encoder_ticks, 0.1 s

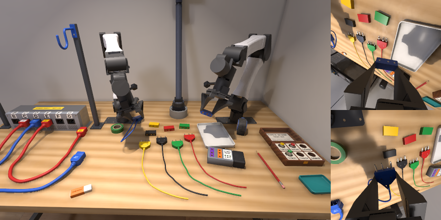R joints 20 -18 124 65 75 16, 215 -185 107, 5 29 -96, -9 95 29, 47. L joints 44 -32 130 52 89 49, 196 116 128, 34 -36 -87, 0 92 -38, 49. Camera 860 -32 477, -89 -4 -46, -4 100 -2
2275,1842,3461,2788,2903,2236,47,2552,1684,3528,2643,3058,2603,49

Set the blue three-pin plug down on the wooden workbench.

2303,1859,3497,2796,2971,2236,37,2586,1717,3534,2678,3131,2642,39
